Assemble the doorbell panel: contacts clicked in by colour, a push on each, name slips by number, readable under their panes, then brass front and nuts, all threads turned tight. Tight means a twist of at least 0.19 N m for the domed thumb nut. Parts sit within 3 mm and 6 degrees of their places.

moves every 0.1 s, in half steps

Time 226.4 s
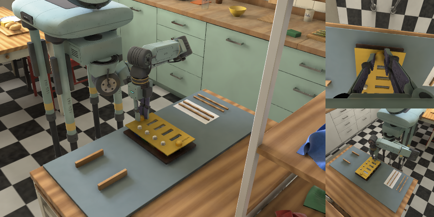C532 R482674518499600500574501567023e522634596

R502500500500612500500e500500498
R502500500500610500500e500498500
R502500500500606500500e508516490
R502500500500568500500
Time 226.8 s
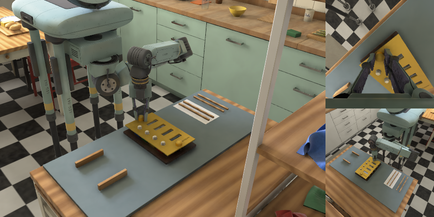C532 R482674518499600500600501497023e523635595

R502500500500526500500
hold
hold
R502500500500500500510
R500500500500500500508
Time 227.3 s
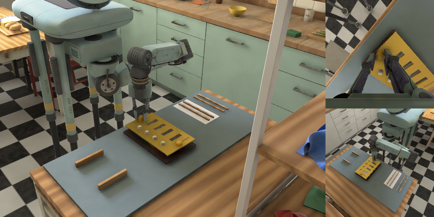C532 R482674518499600500600501492024e523637594

hold
hold
R500500500500474500500
R500500500500430500500e477454526
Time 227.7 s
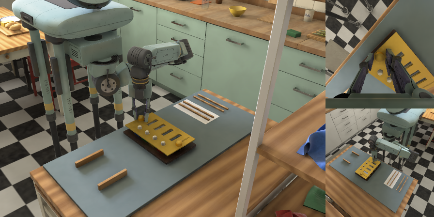C532 R482674518499600500600501499031e523636595

R500500500500398500500
R500500500500388498500
R500500500498388500500e474464520
R500500500498386500500e493494506
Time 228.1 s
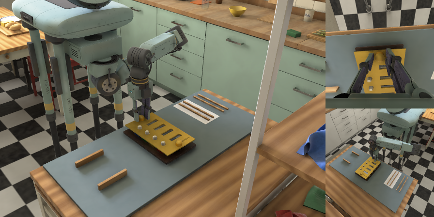C532 R482674518500600500571500570031e516624601

R502500500498388500500e502506502
R500500500500390500500e500500500
R500500500500386500500e502504500
R500500500500386500500e500500500
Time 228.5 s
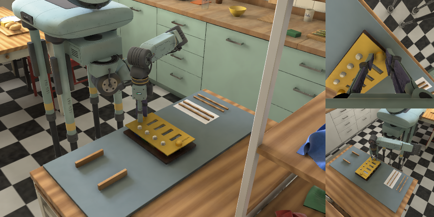C532 R482674518500600500496500600031e516625601

R500500500500386500500e502502498
R500500500500388498500e498496502
R500500500500388498500e498496500
R500498500500386500500e500500500
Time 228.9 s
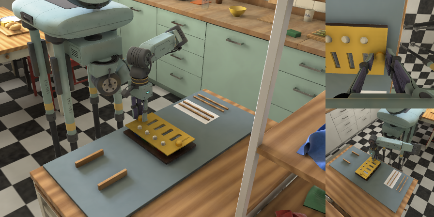C532 R482674518501600500423501564031e516624601

R500500500498388500500e500502500
R500500500498388500500e502504498
R500500500500386500500e500498498
R500500500500386500500e501500496
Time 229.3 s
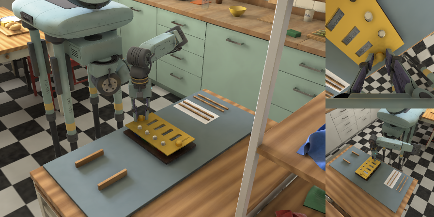C532 R482674518500600500401500485031e516624601

R500500500500388500500e498494498
R500500500500386500500e500498498
R500500500500388498500e500500498
R500500500500388498500e500500498
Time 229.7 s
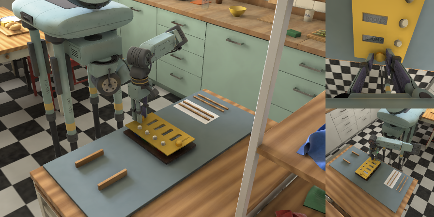C532 R482674518501600500445500417031e516624600

R500500500500388500500e503504497
R500500500500386500500e502500500
R500500500500386500500e495490503
R500500500500386500500e493488506
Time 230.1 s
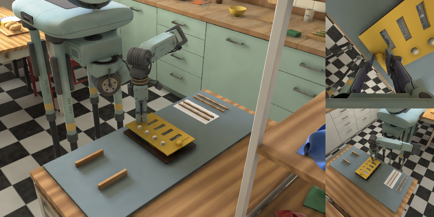C532 R482674518500600501525501403031e516623600

R500500500500414500483e489486506
R500500500500456500500
R500500500500488500500
hold
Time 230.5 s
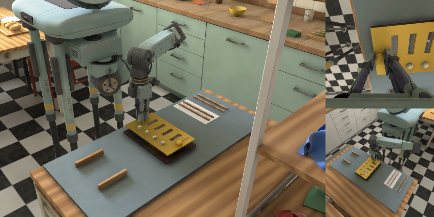C532 R482674518500600501560501420024e514621601

hold
hold
hold
hold
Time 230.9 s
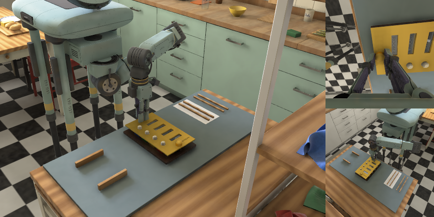C532 R482674518500600501560501420023e514621601

R502500500500546500500
R502500500500594500500e541562472
R502500500500612500500
R502500500500614500500e529550475
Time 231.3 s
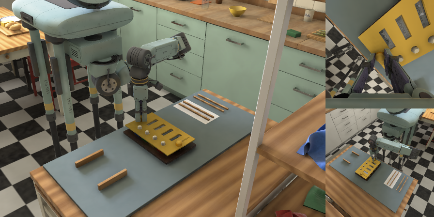C532 R482674518500600501501501400023e520631597

R502500500500614500500e512522489
R500500500500614500500e500500500
R500500500500616500500e500502500
R500500500500614500500e498500500
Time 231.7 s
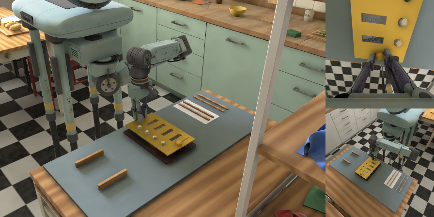C532 R482674518501600500427500432023e522633596

R500500500500616500500e498500500
R500500500500616500500e500502500
R500500500502614500500e503504497
R500500500502614500500e498496502
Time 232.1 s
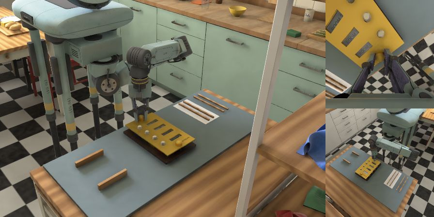C532 R482674518501600500401501510023e522634596

R500500500500614500500e498500502
R500500500500614500500e498500502
R500500500500616500500e500502502
R500500500500614500500e500502502
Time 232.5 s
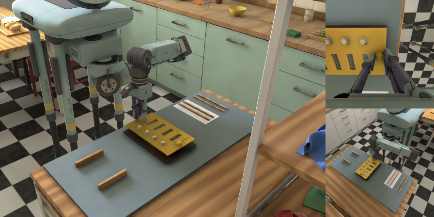C532 R482674518500600499442501581023e522634596

R500500500502614500500e499494504
R500500500502612500500e498494502
R500500500502616500500e503504497
R500500502502614502500e503506497
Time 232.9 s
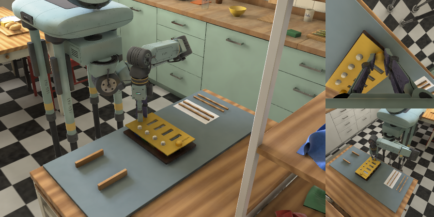C532 R482674518500600499521501598023e522634596

R500500502502616502500e502502498
R500500502502614500500e500498500
R500500502500612500500e497494503
R502500500500612500500e498496502
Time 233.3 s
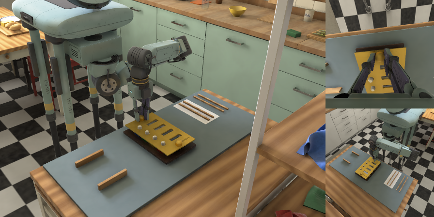C532 R482674518499600500586501550023e522634596

R502500500502614500500e510514490
R502500500502606500500e521538475
R502500500500568500500
R502500500500526500500
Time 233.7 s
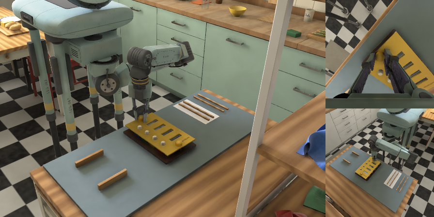C532 R482674518499600500600501492023e524639593

hold
hold
R502500500500500500510
R502500500500500500508
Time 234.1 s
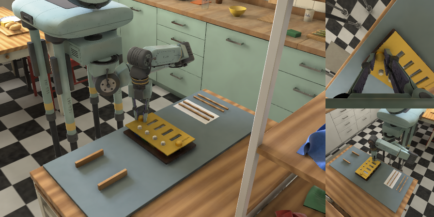C532 R482674518499600501600501490024e525640592

hold
hold
R500500500500492500500
R500500500500454500500
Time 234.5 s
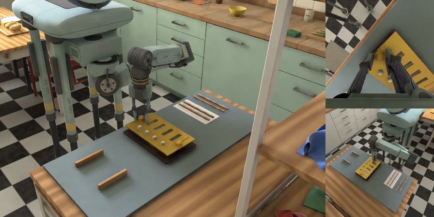C532 R482674518499600501600501496031e525639593

R500500502500410498500e469438536
R500498502500390498500
R498500500498386500500
R500500498498390500500e474462522
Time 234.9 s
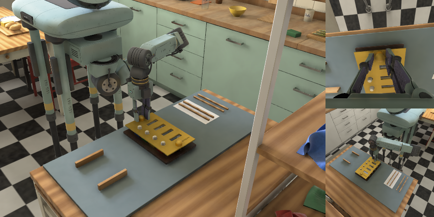C532 R482674518500600500573500569031e517626600

R500500500500386500500e490484508
R500500500500386500500e502504502
R500500500498388500500e502506502
R500500500498390500500e502506502
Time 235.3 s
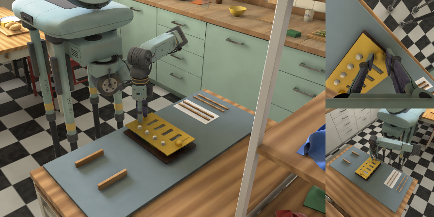C532 R482674518500600499498501600031e516625601

R500500500500388500500e498496502
R500500500500386500500e500500500
R500500500500386498500e498498500
R500500500500388498500e500498500
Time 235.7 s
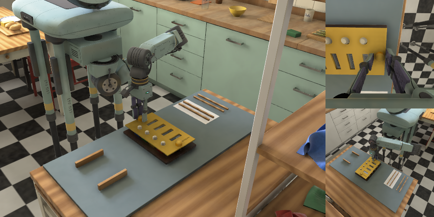C532 R482674518501600499424501565031e516624601

R500500500500386500500e502500498
R500500500500388500500e502500500
R500500500500388500500e503504497
R500500500500388500500e498496500
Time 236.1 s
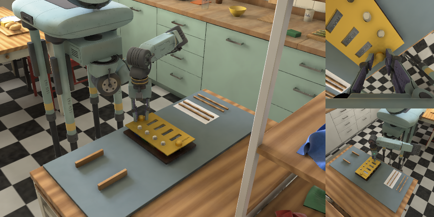C532 R482674518500600500401500489031e516624600

R500500500498386500500e500502500
R500500500500386498500e500498500
R500500500500388500500e500498498
R500500500500384500500e502502498
